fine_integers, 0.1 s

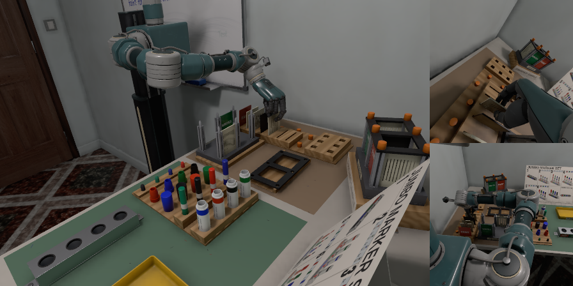R 546 96 87, 1 1 -100, 100 2 1, 14, tips 15 32 125, 23 62 126, 6 61 125, -10 40 66, -21 39 60. Base. Camera 1071 -715 490, -64 62 -46, 72 69 -8
54562,9563,8685,-22007,-22414,-131,1420,1458,3238,12455,2345,6176,12591,634,6140,12527,-953,4024,6595,-2144,3890,5976,0,0,0

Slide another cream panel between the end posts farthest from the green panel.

54571,9548,8717,-22012,-22411,-138,1143,1457,3532,12456,2344,5828,12591,633,5893,12526,-954,4029,6548,-2130,3889,5981,-2,3,0
